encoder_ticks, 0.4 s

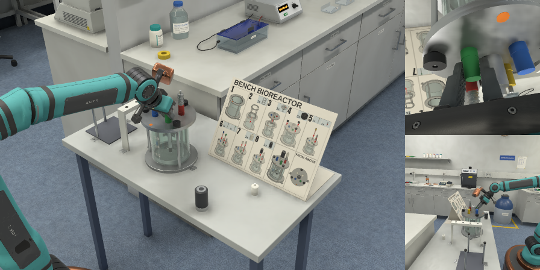R joints -16 -16 118 12 42 -19, 591 186 213, 53 30 -80, -49 87 0, 20. Camera -20 -1125 1072, 41 73 -55, 86 -51 -3
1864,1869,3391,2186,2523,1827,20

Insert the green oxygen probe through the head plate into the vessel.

1864,1869,3392,2186,2523,1827,31
